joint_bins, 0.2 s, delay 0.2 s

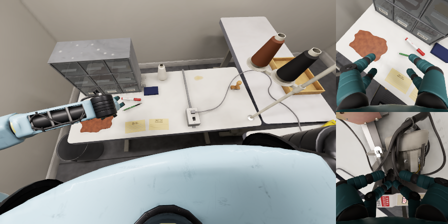R joints 93 130 -134 49 123 -58 131, -89 -727 128, 7 0 -100, -75 66 -5, 24, tips 19 -20 109, 19 20 109, -19 9 131, -19 -7 131. L joints 67 53 -97 126 31 -88 -160, 438 210 188, 48 26 -84, 48 -88 0, 68, tips 18 42 131, 19 -42 131, -19 -42 131, -19 42 131. Torso joints 797. Base. Head -12 65. Camera 111 -15 715, 42 -9 -90, -21 -98 0

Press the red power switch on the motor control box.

129 128 128 127 128 128 128 54 128 128 128 128 128 128 128 128 128 128 128 128 128 128 128 128 128 128 128 155 128 128 128 128 128 128 128 128 128 128 128 128 128 128 128 128 128 128
